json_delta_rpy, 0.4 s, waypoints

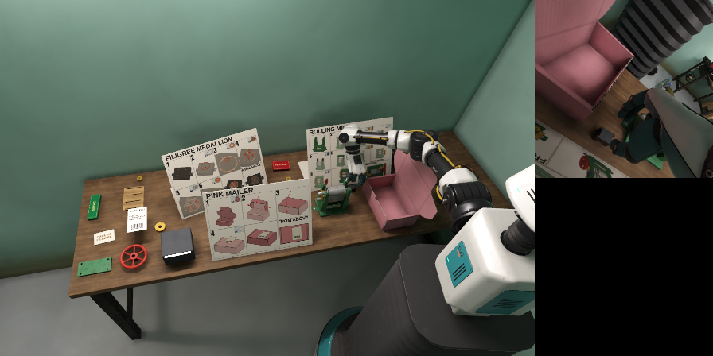R 181 -601 93, 0 0 -100, -34 94 0, 36, tips 15 21 124, 24 72 125, 7 73 125, -10 40 66, -21 39 60. Base. Camera 584 420 1319, 0 -63 -77, -100 -4 3

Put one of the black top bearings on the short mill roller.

{"arm": {"position": {"x": 2.1, "y": -0.7, "z": -59.4}, "thumb": {"thumb_x": 0.1, "thumb_y": -0.2, "thumb_z": 0.0}, "index": {"index_x": 0.5, "index_y": 0.1, "index_z": 0.1}, "middle": {"middle_x": 0.0, "middle_y": 0.3, "middle_z": 0.1}, "ring": {"ring_x": -0.1, "ring_y": 0.4, "ring_z": -0.2}, "little": {"little_x": 0.4, "little_y": 0.7, "little_z": 0.1}}, "base": {"forward": 0.1, "left": 0.1, "turn_left": 0.0}}
